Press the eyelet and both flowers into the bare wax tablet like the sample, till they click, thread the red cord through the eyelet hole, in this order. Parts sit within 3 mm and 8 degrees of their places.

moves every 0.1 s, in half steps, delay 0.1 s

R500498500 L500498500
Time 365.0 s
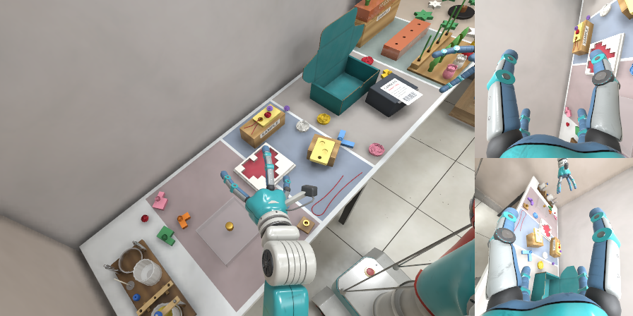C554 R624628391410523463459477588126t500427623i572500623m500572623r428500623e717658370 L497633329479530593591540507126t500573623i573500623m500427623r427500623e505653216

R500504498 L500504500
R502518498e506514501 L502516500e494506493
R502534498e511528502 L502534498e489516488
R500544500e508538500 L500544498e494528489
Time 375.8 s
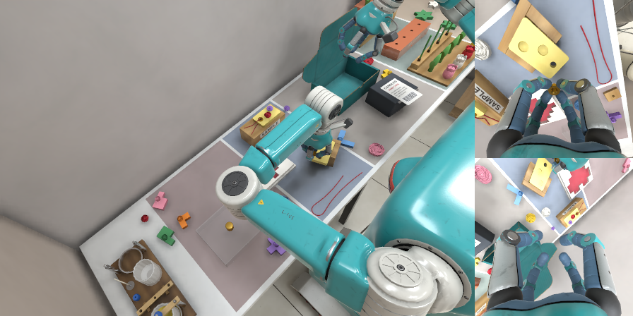C554 R561621414461592503430468564035t500471621i519500619m500519619r481500619e639609438 L541679373499600503586502449014t500515623i514500623m500487623r486500623e490634321

R422520527525480484500e434470479 L520506506
R418536536518476490500t500494502e437494481 L506500499
R422552539513474493500
R433564539510472498500i502500501m500502501r498500501
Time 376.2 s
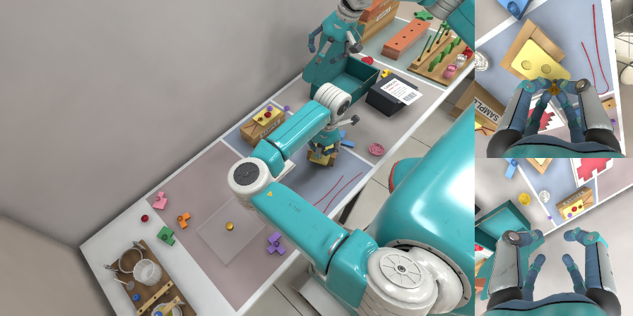C554 R542628422471594516417467546050t500468623i531500623m500531623r469500622e621604432 L546681375500600500587500450014t500515623i514500623m500487623r486500623e494635325

R443576539510472498500 Lr508500497
R453584539511474496500
R466588534514480491500
R476594530517484486500
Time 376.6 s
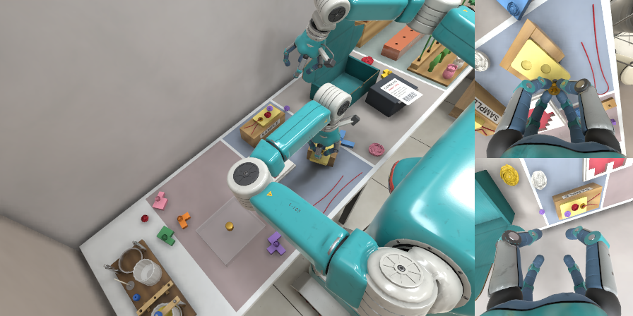C554 R531643430471594517410467528052t500467623i533500623m500533623r467500623e616611431 L546681375500600500587500450014t500515623i514500623m500487623r486500623e494635325

R487598527517492484500
R495598524516498486500
R502594520512500489500
R508584517509502492500
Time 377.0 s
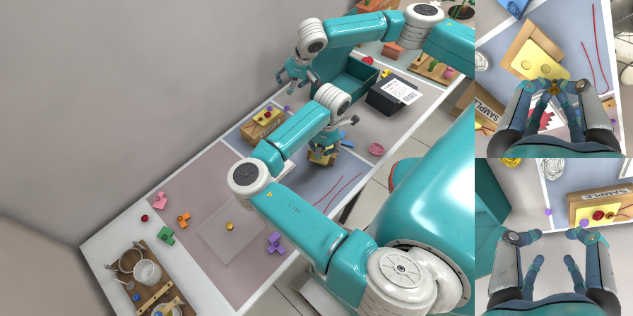C554 R528665437481594527405475518052t500467623i533500623m500533623r467500623e610620429 L546681375500600500587500450014t500515623i514500623m500487623r486500624e494635325

R511564512505502495500
R509542506503500497500
R507520503
hold
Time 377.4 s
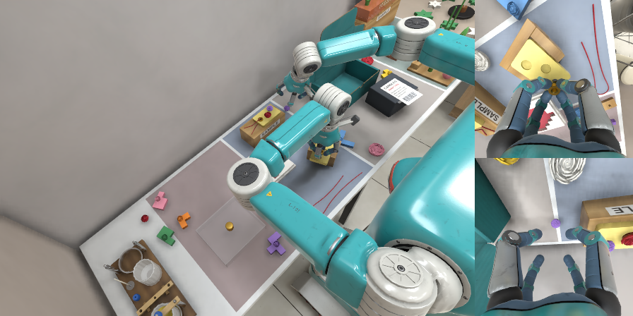C554 R529680440485594532404479517052t500467623i533500623m500533623r467500623e610628428 L546681375500600500587500450014t500515623i514500623m500487623r486500624e494635325

hold
hold
hold
hold
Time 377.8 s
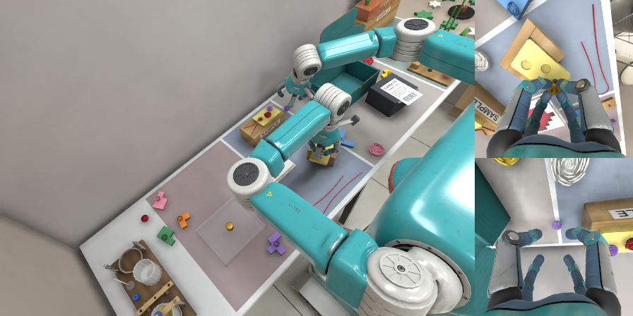C554 R530681440485594532404479517052t500467623i533500623m500533623r467500623e610628428 L546681375500600500587500450014t500515623i514500623m500487623r486500624e494635325

R502494498 Lt500494497i492501496r509501495
hold
hold
hold
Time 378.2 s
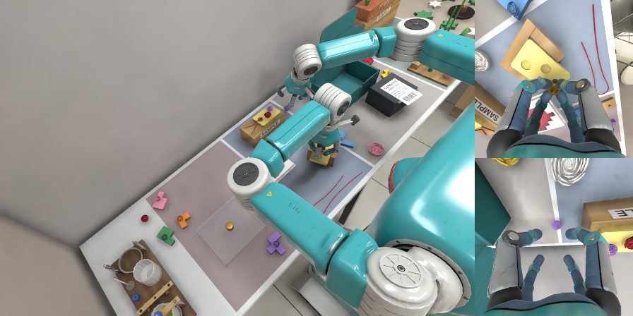C554 R530681440485594532404479517052t500467623i533500623m500533623r467500623e610628428 L546681375500600500587500450014t500514623i514500623m500487623r486500623e494635325

R502496500 L499506496500500498500
L499516494
L499516496t500495497i491501496r508501496
L500510498
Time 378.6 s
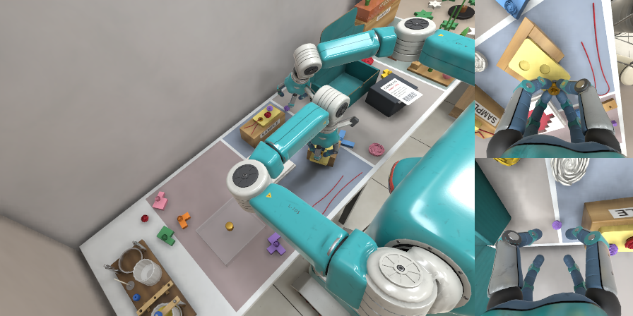C554 R530681440485594532404479517052t500467623i533500623m500533623r467500623e610628428 L545683375501600500587499450014t500514623i514500623m500487623r486500623e493636324

L502506500
L502504500
hold
hold
